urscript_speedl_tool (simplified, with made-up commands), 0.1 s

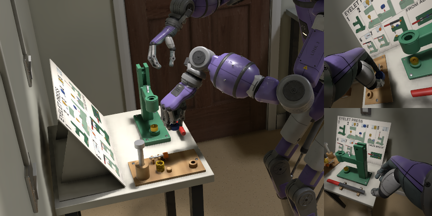R -44 740 1649, 11 88 -46, -97 0 -24, 30, tips 15 25 125, 21 69 125, 4 70 125, -12 70 122. L -21 798 1321, 0 100 0, 87 0 49, 11, tips 15 -27 124, 15 -64 125, 7 -44 67, -10 -41 59. Base. Camera 904, -4 49 87, 100 7 0

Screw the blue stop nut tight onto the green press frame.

right: speedl(in_tool([0.000, 0.000, 0.000, 0.00, 0.00, 0.00]), a=5)
right: rq_move(175)
right: set_thumb([0.000, 0.000, 0.000])
right: set_index([0.000, 0.000, 0.000])
right: set_middle([0.000, 0.000, 0.000])
right: set_ring([0.000, 0.000, 0.000])
left: speedl(in_tool([0.144, 0.003, -0.176, 0.01, 0.00, 0.23]), a=5)
left: rq_move(255)
left: set_thumb([0.000, 0.000, 0.000])
left: set_index([0.000, 0.000, 0.000])
left: set_middle([0.000, 0.000, 0.000])
left: set_ring([0.000, 0.000, 0.000])
set_base([0.000, 0.000, 0.00])
